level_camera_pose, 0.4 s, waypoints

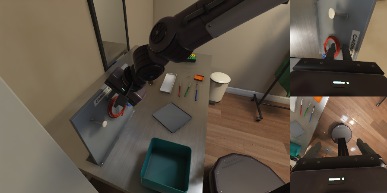R 583 89 651, 0 100 0, 95 0 31, 110. L -116 326 346, -57 79 22, -74 -61 28, 22. Camera 1413, -1 66 75, 100 2 0
R646522413500600500595500531110 L471581336443579522426439528022

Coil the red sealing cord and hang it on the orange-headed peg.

L476575334443579522426439528060
